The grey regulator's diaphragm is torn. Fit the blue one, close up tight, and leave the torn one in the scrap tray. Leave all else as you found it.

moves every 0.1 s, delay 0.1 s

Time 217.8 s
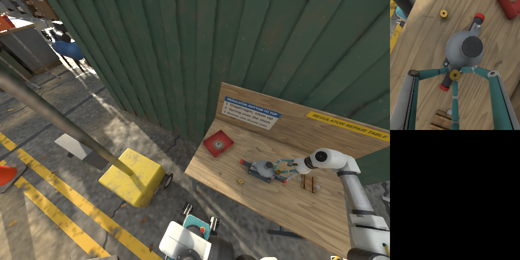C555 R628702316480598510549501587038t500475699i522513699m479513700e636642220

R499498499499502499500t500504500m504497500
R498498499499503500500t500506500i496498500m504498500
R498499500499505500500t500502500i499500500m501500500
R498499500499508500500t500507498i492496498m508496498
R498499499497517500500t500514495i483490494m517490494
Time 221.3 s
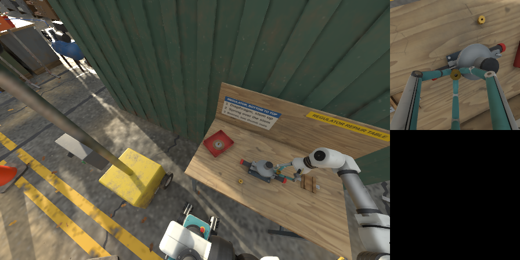C555 R628703316482598509480487597021t500484698i517509700m487510698e634632220

hold
Rm521481489
Rt500512497i479490492m516486493
R498498500501498501500t500504499i493496498m506495498
R499498499502494501500t500499500i501500500m500501500
R499499499505484501500t500499500i501501500m499501500
R499499499507471500500t500499500i502501500m499501500
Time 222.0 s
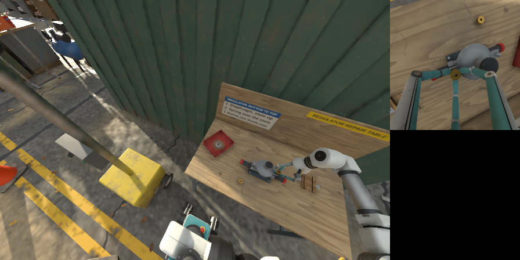C555 R628703316480598510474485595025t500482698i518510700m485511698e634633220

R499499499511456498500t500498500m499501500
R499499500513444495500t500496500i503501500m497502500
R498499499515437494500i502501499e501505499
R498498499515435493500i503502499m497501500
R498498499515434492500t500498501m497500501
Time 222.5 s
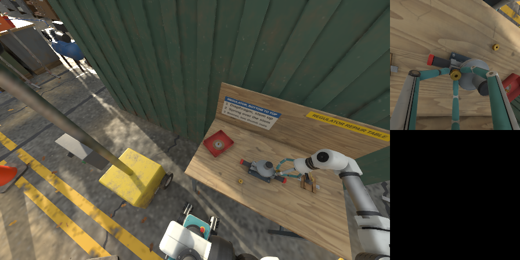C555 R628703316477597511417475550033t500478698i521511700m482513699e635635219

R499499499515434492500t500498501i501501500m497500501
R499499500515434492500t500498501
R499498500516434492500e501506500
R498498499516434492500m499500500
R498498499515434492500
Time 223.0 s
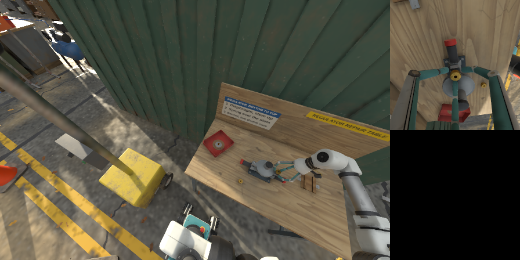C555 R628703316478597511414486451037t500475699i522513699m479513699e635638219

R498499499515434492500
R499499500515434492500e501504499
R498499500515434492500
R498498499515435492500
R498499500515434492500
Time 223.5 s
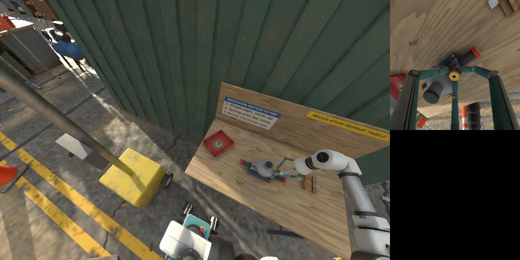C555 R628703316478597511498511401038t500475699i522513699m478513699e636639219

R499499500515434492500e501504500
R499499499515434492500
R498498499515434493500
R498498499515434493500
R499498500515434493500e500503500
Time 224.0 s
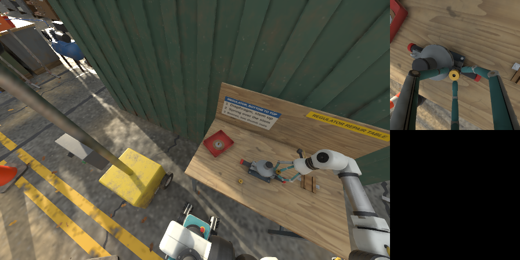C555 R628703316478597511583525451038t500475699i522513699m478513699e636641219

R499499500516434492500
R498498500516434492500
R498499499515434492500
R498499499513436491500
R498498500511444491500
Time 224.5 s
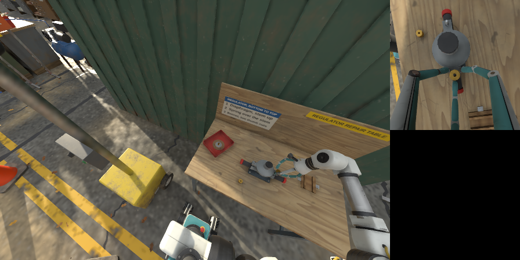C555 R628703316478597511585514550038t500475699i522513699m478513699e636643219

R498498500508455492500e500500505
R498499500505472495500
hold
hold
R499498499500499500500
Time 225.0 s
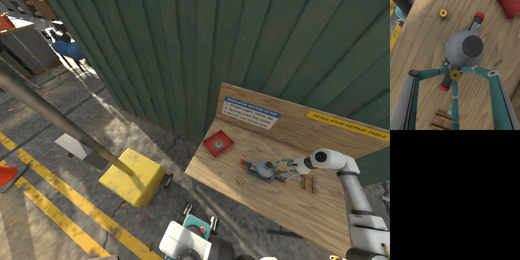C555 R628703316480598510550501587038t500475699i522513699m478513699e636643220

hold
hold
R498498500500501499500t500503500i498499500m502498500
Rt500505500i496498500m504497500
R498498500499502499500t500505500i496498500
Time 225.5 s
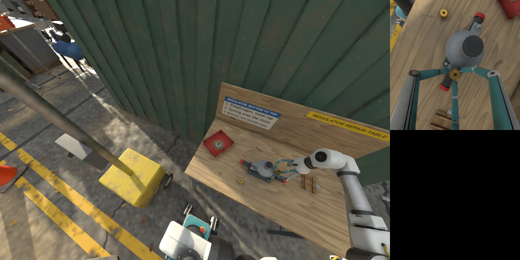C555 R628703316481598510550501587035t500477699i521512699m479512699e636643220

R498498499499503500500t500505500i496498500m504498500
R498498499499505500500t500501500i496498500m504498500
R498498499498508500500t500503499i497499499m503499499
R498498500496517501500t500510497i488493496m512493496
R498499500494528501500t500518493i479488491m520488491
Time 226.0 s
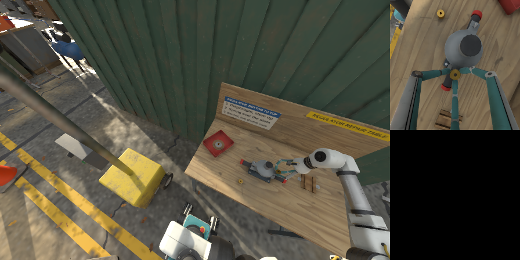C555 R628703316482598509556503583025t500481699i517510699m484510699e636643220

R498499500492544502500t500520492i475486489m524485489e500496501
R498498500490556503500i476488490m522485490
R498498500489563505500
R499498500489566505500
R499498500489566506500e500496500
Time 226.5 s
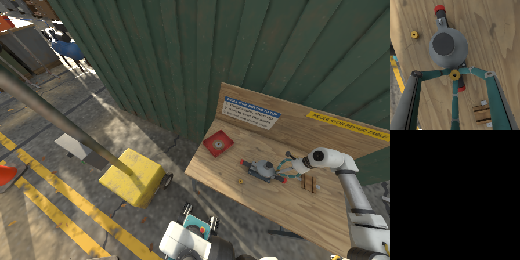C555 R628703316484598508597514521022t500482698i516508698m486509698e635641221

R499498500489567506500
R499498500489567506500i477490491m521484490
R499498500489567505500
R498498500489566505500i479491492e499497499
R498498499489566506500
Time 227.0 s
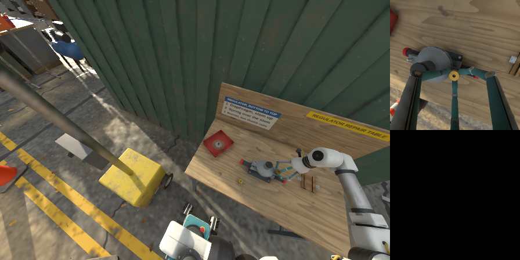C555 R628703316484598508565517426021t500482698i513508697m484508699e635640221

R498498499489567506500t500519494i481489494m525484489
R499498499489567506500e499497500
R498498500489567506500
R498499500489567506500
R499499500489567506500t500518494i480487493m525484488e499496501
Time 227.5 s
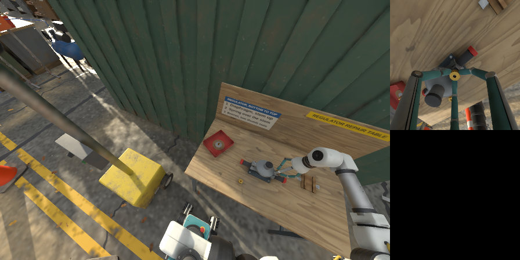C555 R628703316484598508468503405021t500483698i514509698m484508700e635638221

R499499499489566506500
R499499499489566506500
R499499499489566506500
R499499499489567506500e499496501
R498499499489567506500t500516495i478486491m526484487
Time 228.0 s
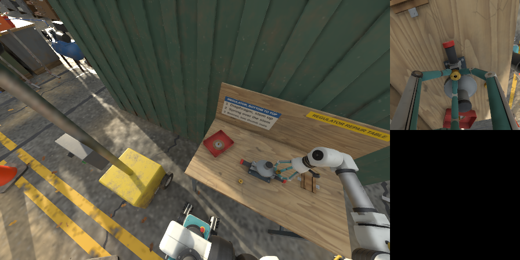C555 R628703316484598508403486478021t500484698i515510698m484509699e635636221

R498499499489567506500
R498499499489566506500
R498500499489566506500
R498500499490565507500i475487489m523483488e500498497
R498499499491557507500
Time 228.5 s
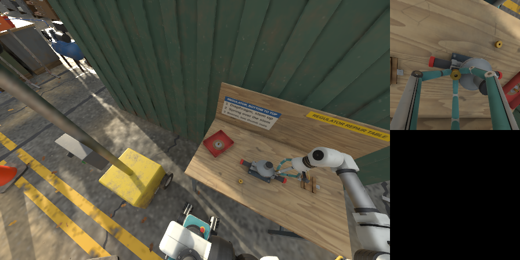C555 R628703316484598508434483573021t500484698i517508699m486510699e634634221

R499499499493546506500
R499499500496528504500
hold
R498499500500504501500i473489489m521482490
hold
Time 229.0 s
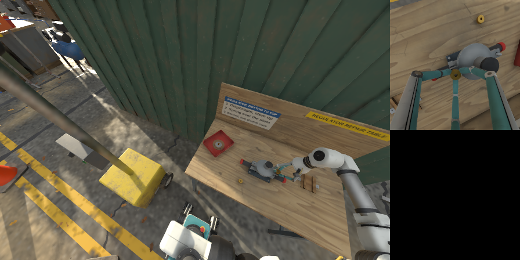C555 R628704317482598509481488597021t500484698i517508699m487509698e635634221

hold
R498499500501498501500t500512497i480491492m516487493
R499499500502494501500t500504499i493497498m506496498
R499499499505484501500t500499500i501500500m500501500
R499499499508471500500i501500500m499501500
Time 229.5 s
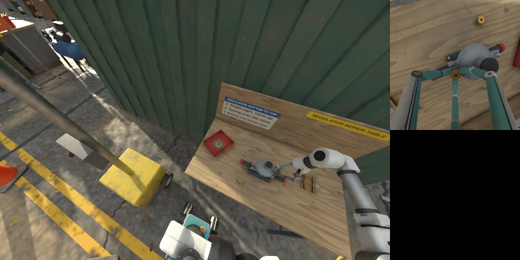C555 R628703317481598509477486596023t500482698i517509700m486509698e635634221

R499500499511456498500t500499500i502500500m499501500e501505498
R499499499513444496500t500498500i502500500m499501500
R499499500515437494500t500497500i503502500m498502500
R498498499515435493500
R499499499515434492500t500498500m497502500
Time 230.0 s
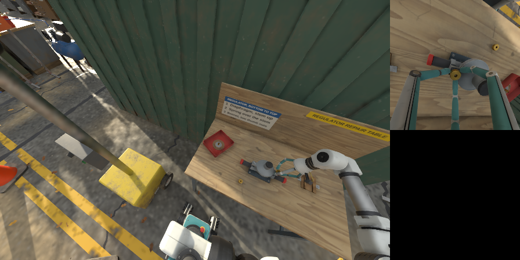C555 R628703316477597511417475550031t500479698i521511700m482511698e635636219

R499498499515434492500t500498501i501501500m497501501
R498499500515434492500t500497501m497501501e501505500
R498499499516434492500
R498499499516434492500
R499498499515434492500e501504499
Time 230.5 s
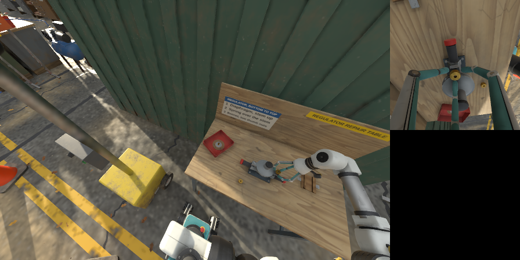C555 R628703316478597511414486450037t500475699i522512700m479513699e636639219

R499498500515435492500t500499500
R498498500515434492500
R498499499515434492500m499500500
R498499499515434492500e501504500
R499499500515434492500
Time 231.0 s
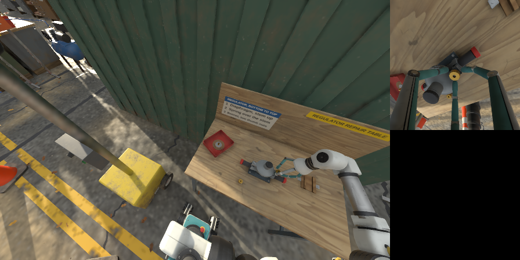C555 R628703316478597511498511401038t500474699i522512700m478513699e636641219

R499498500516434492500
R498498499516434493500
R498498499515434493500e500504498
R498499499515434492500
R499498500515434492500
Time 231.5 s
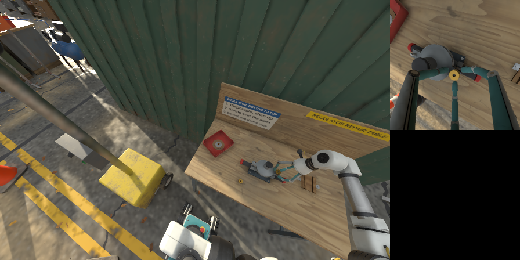C555 R628703316477597512583525451038t500474699i522512700m478513699e636642219

R499499500515434492500
R499499500515435492500e500503500
R498499500515434492500
R498498499514436491500
R498499499511443491500
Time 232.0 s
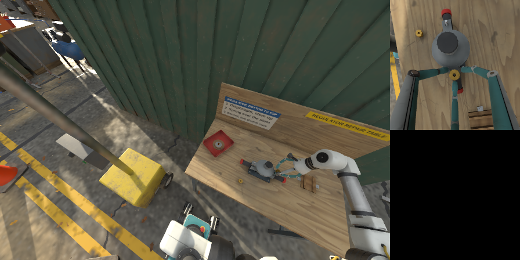C555 R628704317478597511580511559038t500474699i522512700m478513699e636645220

R498499500508455492500
R498498500505472495500
R497498500502487498500
hold
hold
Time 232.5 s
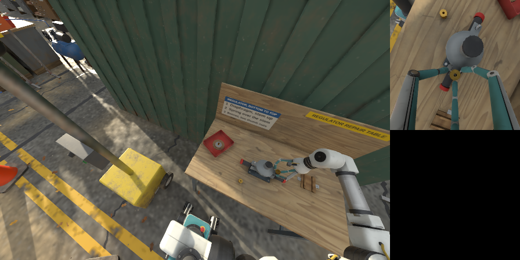C555 R628704317480598510549501587038t500474699i522512700m478513699e636645221

R499499499
Rt500502500i497499499m502499500
Rt500504500i495497499m504498500
R499498500499501499500t500504500i495498500m504498500
R498498500499502499500t500504500i496498500m504498500
